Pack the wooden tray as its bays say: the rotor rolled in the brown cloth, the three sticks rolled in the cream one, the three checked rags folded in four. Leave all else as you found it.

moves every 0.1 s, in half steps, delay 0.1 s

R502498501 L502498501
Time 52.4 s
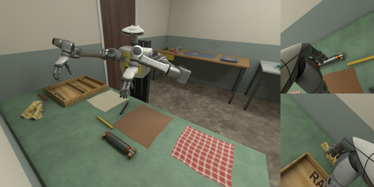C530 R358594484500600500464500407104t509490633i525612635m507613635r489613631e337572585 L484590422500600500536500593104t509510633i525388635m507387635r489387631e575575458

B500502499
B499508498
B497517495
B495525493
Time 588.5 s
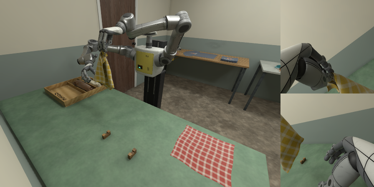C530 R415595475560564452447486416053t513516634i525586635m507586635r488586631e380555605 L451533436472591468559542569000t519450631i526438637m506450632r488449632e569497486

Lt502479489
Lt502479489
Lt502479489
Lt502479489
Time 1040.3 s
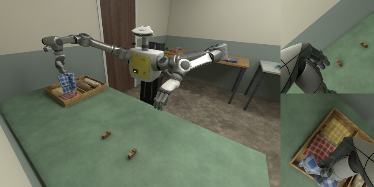C530 R358591483552577463437564544000t517543636i525556636m508558637r489551631e371539575 L532594394487598485564520574064t512489634i525409635m507409635r488409631e631539467

R466506524493500490500t505536483
R466506524493500490500t505536483
R466508524491500488500t505536483
R467510523490500490500t505536483
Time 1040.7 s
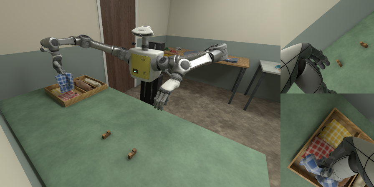C530 R351592488558571459442571541000t517543636i525556636m508558637r489551631e370543579 L532594394487598485564520574064t512489634i525409635m507409635r488409631e631539467

R473508522492500491500t505536483
R483504515t505536483
Rt505536483
Rt505536483
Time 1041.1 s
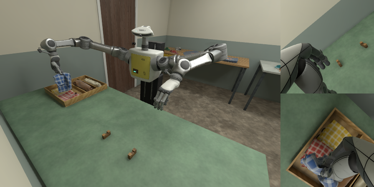C530 R345594492562565456447576537000t517543636i525556636m508558637r489551631e369546582 L532594394487598484564520574064t512489634i525409635m507409635r488409631e631539467

Rt505536483
Rt505536483
Rt505536483
Rt505536483
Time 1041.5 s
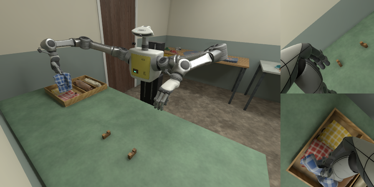C530 R345594492562565456447576537000t517543636i525556636m508558637r489551631e369546582 L532594394487598485564520574064t512489634i525409635m507409635r488409631e631539467

Rt505536483
Rt505536483
Rt505536483
Rt505536483
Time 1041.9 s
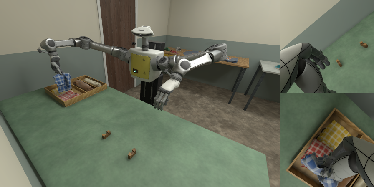C530 R345594492562565456447576537000t517543636i525556636m508558637r489551631e369546582 L532594394487598485564520574064t512489634i525409635m507409635r488409631e631539467

Rt505536483
Rt505536483
Rt505536483
Rt505536483
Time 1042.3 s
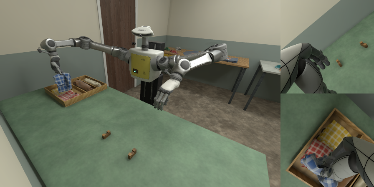C530 R345594492562565456447576537000t517543636i525556636m508558637r489551631e369546582 L532594394487598485564520574064t512489634i525409635m507409635r488409631e631539467

Rt505536483
Rt505536483
Rt505536483
Rt505536483
